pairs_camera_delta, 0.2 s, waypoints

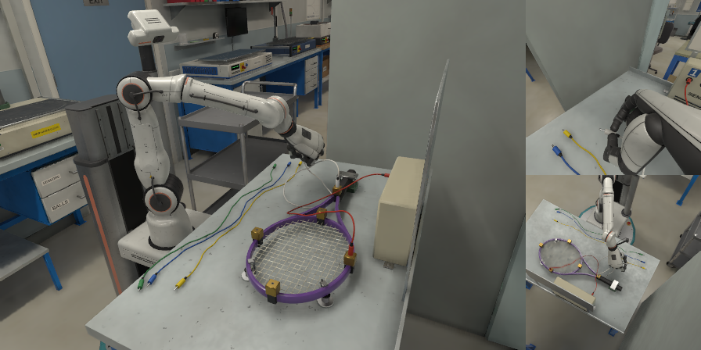R 156 -60 1309, -3 56 83, 100 10 -2, 0, tips 25 52 154, 27 77 156, 9 64 89, -14 61 79, -31 60 72. Base. Camera 619, -5 -90 -44

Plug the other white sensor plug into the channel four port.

position x=-4 y=-2 z=-31 rotation rx=+2.5 ry=+6.2 rz=+6.3 thumb thumb_x=+1 thumb_y=+11 thumb_z=-6 index index_x=+2 index_y=-11 index_z=-6 middle middle_x=+0 middle_y=+0 middle_z=+0 ring ring_x=+0 ring_y=+0 ring_z=+0 little little_x=+1 little_y=+0 little_z=+0 | base forward=+0 left=+0 turn_left=+0.0
